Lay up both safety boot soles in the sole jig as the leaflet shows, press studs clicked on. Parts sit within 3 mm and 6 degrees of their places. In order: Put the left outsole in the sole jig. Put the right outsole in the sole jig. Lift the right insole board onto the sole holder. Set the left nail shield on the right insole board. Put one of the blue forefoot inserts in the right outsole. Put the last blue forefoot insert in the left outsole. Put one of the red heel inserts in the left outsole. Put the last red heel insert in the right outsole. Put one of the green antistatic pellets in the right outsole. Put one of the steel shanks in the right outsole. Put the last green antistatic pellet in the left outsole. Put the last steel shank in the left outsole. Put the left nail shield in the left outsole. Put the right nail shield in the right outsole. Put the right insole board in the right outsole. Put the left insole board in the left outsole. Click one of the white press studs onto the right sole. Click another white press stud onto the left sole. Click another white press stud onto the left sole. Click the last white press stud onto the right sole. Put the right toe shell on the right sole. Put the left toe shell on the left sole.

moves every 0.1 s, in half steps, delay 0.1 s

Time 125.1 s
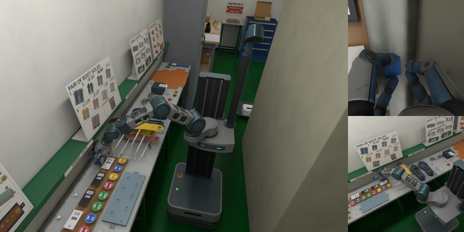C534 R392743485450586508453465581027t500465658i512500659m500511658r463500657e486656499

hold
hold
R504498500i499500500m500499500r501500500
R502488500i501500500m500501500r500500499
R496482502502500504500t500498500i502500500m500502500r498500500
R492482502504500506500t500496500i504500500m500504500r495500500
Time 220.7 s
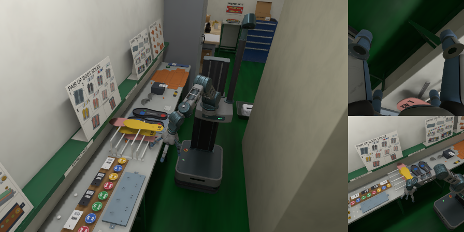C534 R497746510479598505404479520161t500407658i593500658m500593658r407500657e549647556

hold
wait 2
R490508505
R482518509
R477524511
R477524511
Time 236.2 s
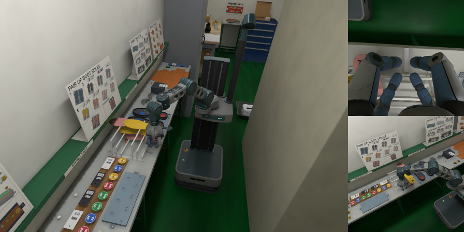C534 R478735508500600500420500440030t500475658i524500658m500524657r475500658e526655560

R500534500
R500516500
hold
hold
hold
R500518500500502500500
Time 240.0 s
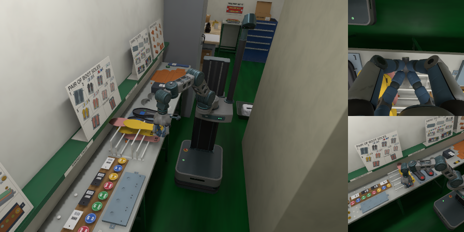C534 R489712518500600499419499441014t500484657i515500656m500516656r484500656e538638572

R467494602502502496500
R467498606502502496500
R463502608502504498500
R461508604500504498500
R459522598
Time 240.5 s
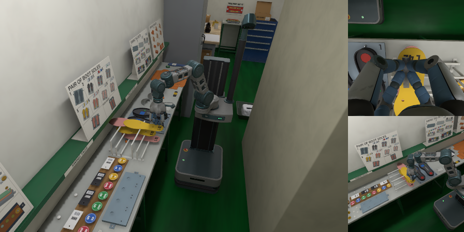C534 R480711545502600499418501443014t500484657i515500656m500516656r484500656e537632587

R457536594
R454550586
R452558581
R450564577
R452564575502502500500
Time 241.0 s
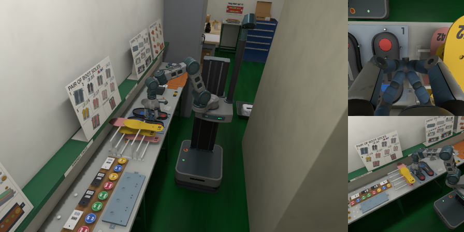C534 R469723567503600499417502444014t500484657i515500656m500516656r484500656e528634595

R459558562
R468548548500500500500
R481538527
R493530510
R500518502
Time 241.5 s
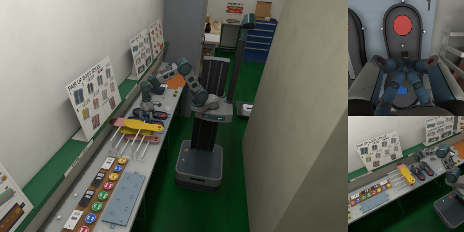C534 R461736580504600499417503444014t500484657i515500656m500516656r484500656e519637598

hold
hold
hold
hold
R506508498500502500500
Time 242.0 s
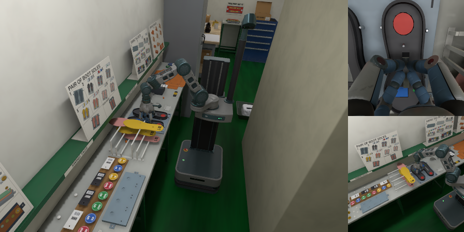C534 R461738580504600499417502444014t500484657i515500656m500516656r484500656e519637598

R512514497
R510512497500502500500
hold
hold
hold
R500502500
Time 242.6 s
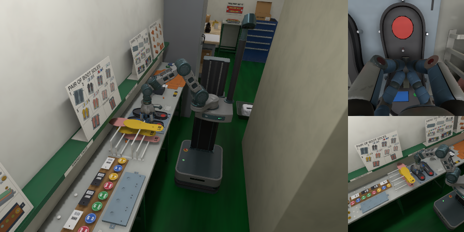C534 R462740580504600499416502445014t500484657i515500656m500516656r484500656e519637597

R500506500
R498506502
R496502502
hold
hold
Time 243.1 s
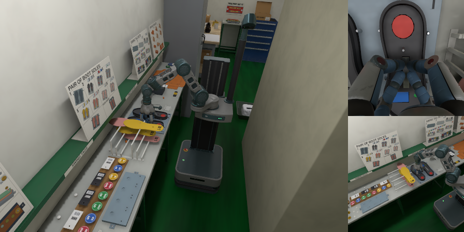C534 R462741580504600499416502445013t500484657i515500656m500516656r484500656e518638597

hold
Rt500503498i496500498m500496498r505500498
Rt500499499i501500499m500500499r500500499
Rt500494500i506500501m500506501r494500501
Rt500493501i508500501m500507501r492500501
Rm500507502
Ri504500501
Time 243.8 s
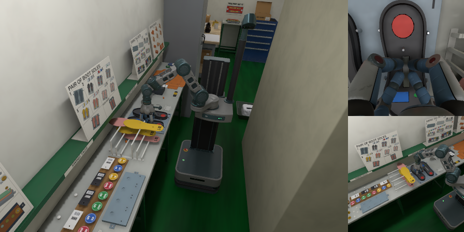C534 R462741580504600499416502445024t500478657i521500657m500521657r479500657e519638597

hold
hold
R500478498t500488500i512500500m500512500r488500500
R502452494t500476500i524500500m500524500r476500500
R507422482t500468500i534500500m500533500r466500500
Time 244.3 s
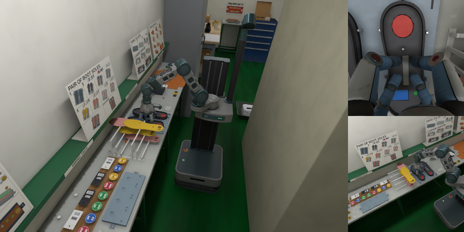C534 R462736580503600499416502445049t500465658i533500658m500533658r467500658e520636598

R514404467t500468500i534500500m500533500r467500500
R518396453502498502500
R521402445
R526422431
R532446418500498500500
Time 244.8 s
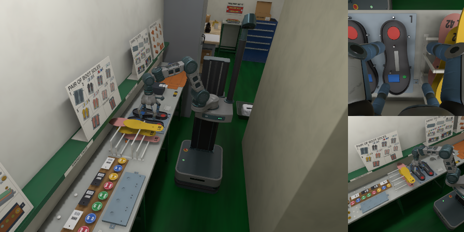C534 R466712568502600500417502445113t500434658i566500658m500566658r434500658e530632595

R539472400500496502500
R543494392
R543514394500498502500
R537524404500498502500
R528524430500498502500
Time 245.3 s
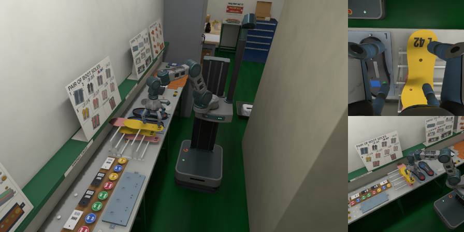C534 R476711542501600500418501443114t500433658i567500658m500566658r434500658e534635583

R516518457
R507508480
R502502494
R500500500
hold
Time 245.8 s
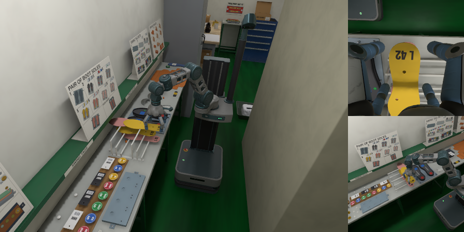C534 R479714536500600500418500443114t500433658i567500658m500566658r434500658e534636580

hold
R492512502500498500500
R488522505
R488526505
R494524502
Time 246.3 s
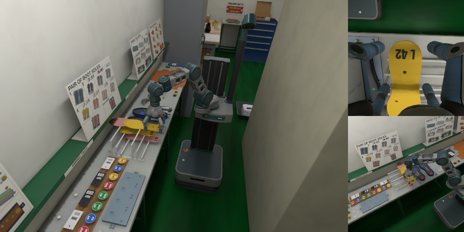C534 R477717536500600500419500442114t500433658i567500658m500566658r434500658e533637579

R498514500
hold
R500500500
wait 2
Rt500511500i489500500m500489500r511500500
hold
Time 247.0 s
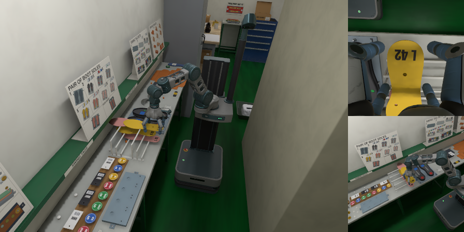C534 R476719536500600500419500442110t500436658i565500658m500564658r436500658e532637579

Rt500511500i489500500m500489500r511500500
Rt500511500i488500500m500489500r512500500
Rt500502499i497500499m500498499r503500499
Rt500504499i493500499m500493499r507500499
Rt500505499i491500499m500491499r509500499
Ri491500499m500491499
Rr508500499
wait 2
R500484500
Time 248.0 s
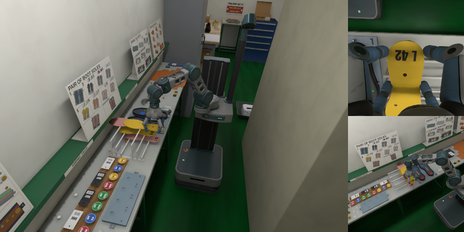C534 R476719536500600500419500442092t500444657i556500658m500556658r445500658e532637579

R500470504
R501470520
R502480540
R501490568
R501496590
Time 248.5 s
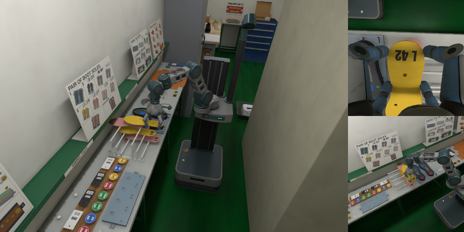C534 R477714544500600500419500442092t500444657i556500657m500556658r445500658e535634584

R501498604
R502500608
R504508608
R503518606
R503534600
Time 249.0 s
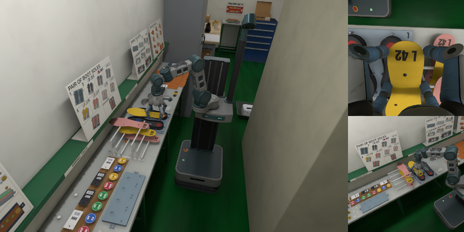C534 R477716572500600500419500442092t500444657i556500657m500555658r445500658e541628598

R503548594
R502562582
R501566568
R500552546
R499534528
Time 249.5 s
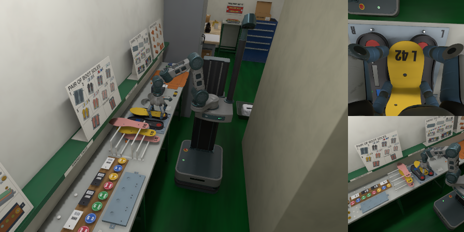C534 R478730591500600500419500442092t500444657i556500657m500555658r445500658e539628604

R501516512
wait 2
R500498500
hold
R497498488500500498500
R492498466500500494500
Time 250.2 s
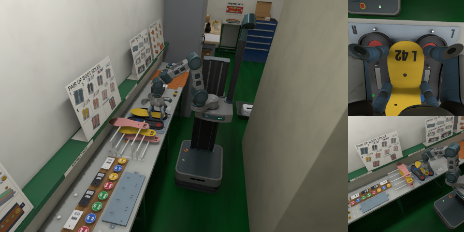C534 R478732593500600500419500442092t500444657i556500657m500555658r445500658e537628604

R487500447499498490500
R483504435497496488500
R485512443497498488500
R490522464498498492500
R497522484
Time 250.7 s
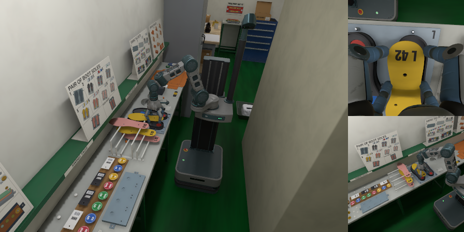C534 R475734579510600499420507441092t500444657i556500657m500556658r445500658e527633598

hold
R500502498
Ri492499499r508499499
Ri492499499r508499499
Ri492499499r508499499
R500502500i492499499r508499499
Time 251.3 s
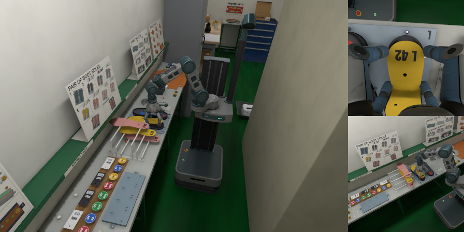C534 R474736578510599499420507440092t500444657i556500657m500556658r445500658e526633598

R500504500498500500500i492499499r508499499
R502506500i492499499r508499499
R500506500i492499499r508499499
R500504500i492498499r508498499
Ri492498499r508498499
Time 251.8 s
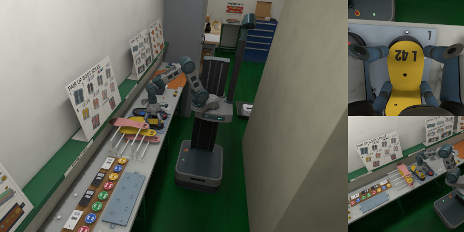C534 R474737578510599498420507440092t500444657i556500657m500555658r445500658e526634598

Ri492498499r508498499
Ri492498499r508498499
Ri492498499r508498499
Rt500503500i496499500m500496500r504499500
Rt500499500i500500501m500501500r501500500
Rt500498500i502500500m500502500r498500500
Rt500496500i504500500m500504500r496500500
Rt500494500i506500500m500506500r493500500
Ri505500500m500506500
Ri503500500m500503500
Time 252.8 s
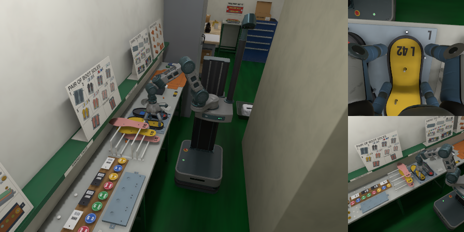C534 R474737578510599498420507440105t500438657i562500658m500562658r438500658e526634598

Ri501500500r499500500
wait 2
R502480500t500492500i508500500m500508500r492500500
R502456496
R501424484t500494500
R504404470500502502500
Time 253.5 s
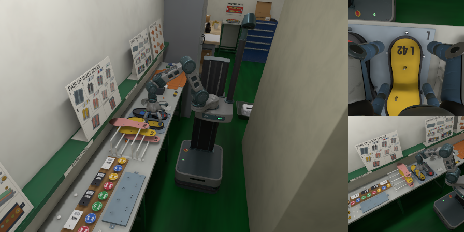C534 R475731577510599498420507440120t500430657i569500658m500569658r431500658e529632599

R506396460
R508402452500502502500
R507420438500502502500
R510442423502502504500
R513470409502504506500
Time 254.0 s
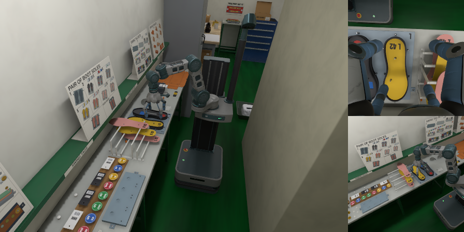C534 R476707565507600498419504442122t500430657i570500658m500570658r430500658e536630595

R515496403500504506500
R513526405500502506500
R512550413500502506500
R510568427500502504500
R509574443500502504500
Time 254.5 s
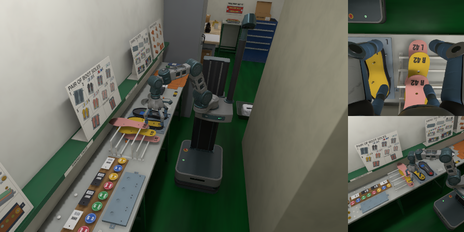C534 R479712542502600499417502444122t500430657i570500658m500570658r430500658e535635583

R504560464500502504500
R505540478
R501518490
R500506498
R500500500
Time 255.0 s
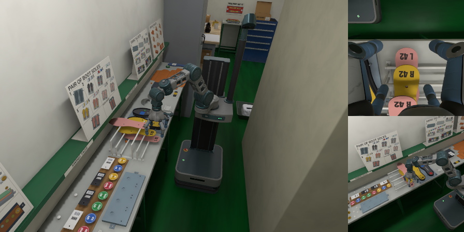C534 R480723534501600500416500445122t500430657i570500658m500570658r430500658e533637578

hold
hold
R496516500
R492532502
R490538503
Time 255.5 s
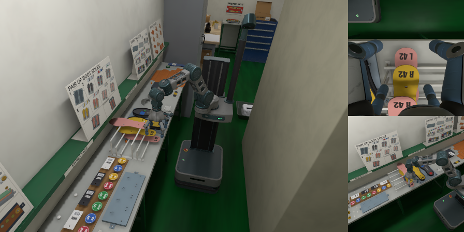C534 R480725534501600500416500445122t500430657i570500658m500570658r430500658e532638578

R494532502
R498518500
R500506500
hold
hold
Rt500512500i489500500m500489500r511500500
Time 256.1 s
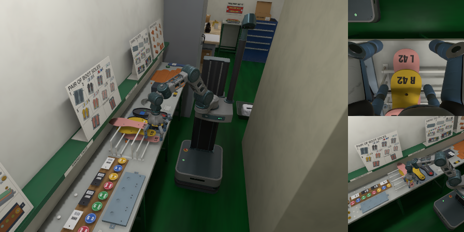C534 R479731535501600500416500445122t500430657i570500658m500570658r430500658e531639577

hold
Rt500505500i490500500m500490500r510500500
Rt500503500
Rt500504499i493500499m500493499r507500499
hold
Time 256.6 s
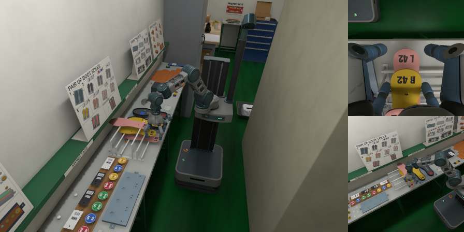C534 R479731535500600500416500445101t500441657i558500658m500561658r439500658e531639577

Rt500505499i494500499m500491499r509500499
Rt500499501i503500500m500498500r502500500
Rr502500500
hold
Rt500499500m500497500r503500500
Rm500496500r504500500
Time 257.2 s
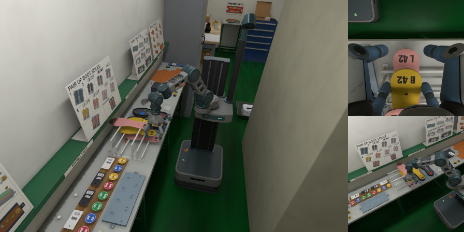C534 R479731535501600500416500445100t500442658i558500657m500561657r439500657e531639577

R508500498
R524500495m500495500r505500500
R542500492
R554498491
R552500491m500494500r506500500
R544500492
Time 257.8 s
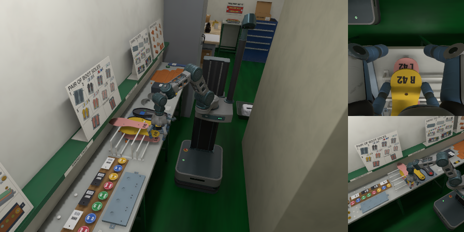C534 R487731533500600499417500445100t500442658i558500657m500560658r440500657e538636577

R528500495
Rm500494500r507500500
R502498500m500493500
hold
Rr507500500
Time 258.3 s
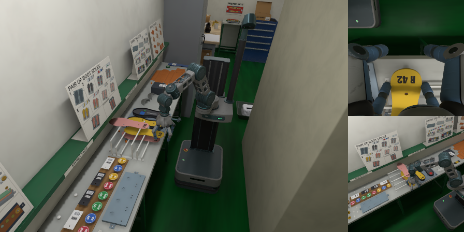C534 R492731532500600500416500445100t500442658i558500657m500560658r440500658e540635577

Rt500493500i506500500m500499500r501500500
Rt500491500i509500500m500503500r497500500
Rm500505500r496500500
Rm500505500r495500500
Rm500504500r496500500
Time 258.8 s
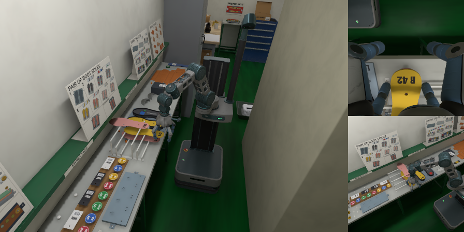C534 R492730532501600500416500445114t500433658i567500657m500565658r435500658e540635577

Rm500503500r496500500
R498500500
R482500503
R466500506
R452502510500502500500
R449502513500504500500
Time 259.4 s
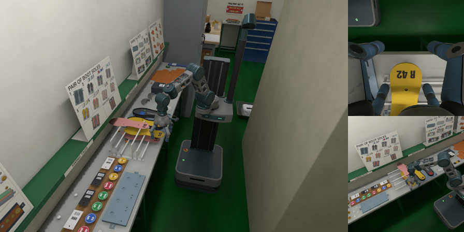C534 R486731533501600500416500445115t500433658i567500657m500567658r433500658e536637577

R453502512500506500500
R462502510
R480500505
R494500500500502502500
hold
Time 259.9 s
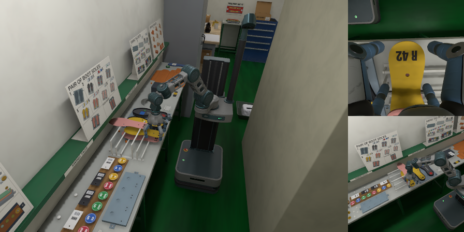C534 R478731535501600500415500448115t500433658i567500657m500567658r433500658e531639577

R500500500
hold
Rt500512500i487500500m500489500r511500500
hold
Rt500512500i488500500m500489500r511500500
Rt500511500i488500500m500489500r512500500
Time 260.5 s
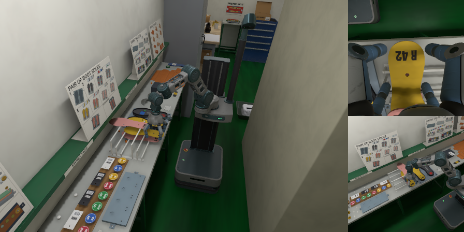C534 R478731535500600500414500448096t500443658i557500657m500558658r441500658e531639577

Rt500501500i498500500m500499500r501500500
Rt500503499i493500499m500494499r505500499
Rt500506499i489500499m500490499r508500499
hold
Ri490500499m500491499
Rr507500499
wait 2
R508488498
R518476497
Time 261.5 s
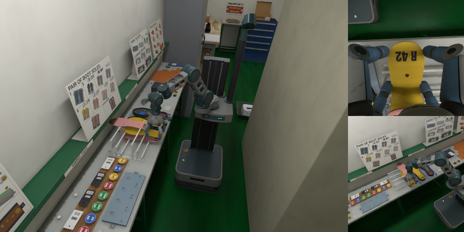C534 R479730535500600500414500448092t500445657i556500657m500556658r445500658e532639577

R538476492
R558488489
R575496484
R589498481
R595496481
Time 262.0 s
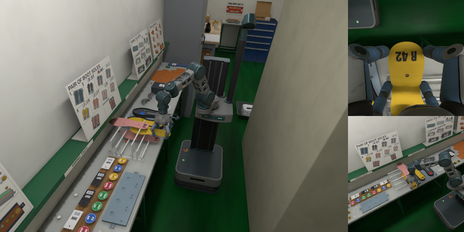C534 R495727532500600500414500448092t500445657i555500657m500556658r445500658e543634578

R597498481
R597498481
R593498481
R583492484
R567484487
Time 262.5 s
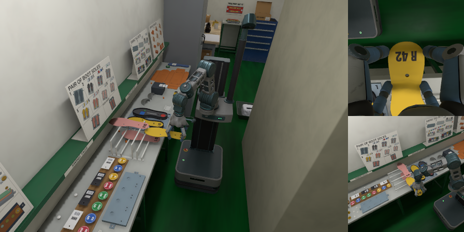C534 R519726527500600500414499449092t500445657i555500657m500556658r445500658e558630579

R544466494m501492499
R520450501m501492499
R495450516i490499499m501492499r507499499
R478464535i490499499m502492499r507499499
R459482560i490499499m502492499r507499499
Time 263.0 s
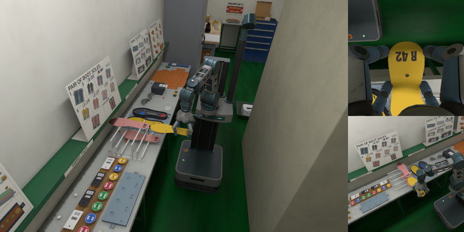C534 R523716529500600500414500448092t500445657i555500657m500556658r445500657e564628584

R448494577i490499499m502492499r507499499
R440498587i490499499m502492499r507499499
R439500591i490499499m502492499r507499499
R439500593i490499499m502492499
R439500595i490499499m502492499e487498529
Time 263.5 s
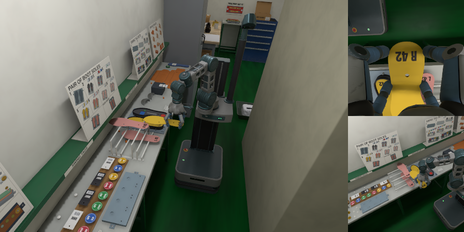C534 R508716552500600499414500448092t500445657i555500657m500556658r445500657e561626595

R439502593i490499499m502492499r507499500e483498525
R439504593i490499499m502492499r506499500e477500523
R439510593i490499499m502492499r506499500
R439520593i490499499m502492499r507499499
R442534587i490499499m502492499r507499499
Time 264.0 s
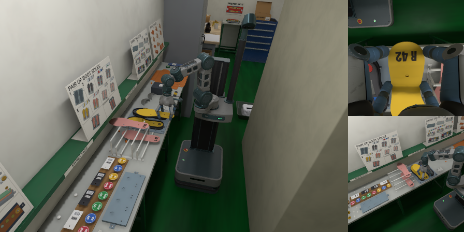C534 R492718576500600499414500448092t500445657i555500657m500556658r445500658e554626601

R444544583i490499499m502492499r507499499
R450552577i490499499m502492499r506499499
R455554568i490499499m502492499r506499499
R467544552i490499499m502492499r506499499
R480528533i490499499m502492499r506499500
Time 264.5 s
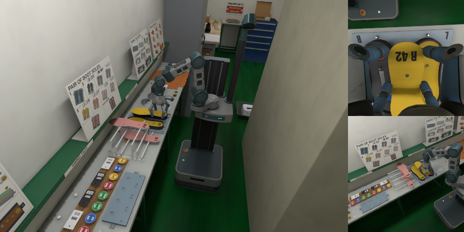C534 R480731595501600499414500448092t500445657i555500657m500556658r445500657e540628606

R491514514i490499499m502492499r506499500
Ri490499499m502492499r506499500
Ri490499499m502492499r507499499
Ri490499499m502492499r507499499
R502498500i490499499m502492499r506499499
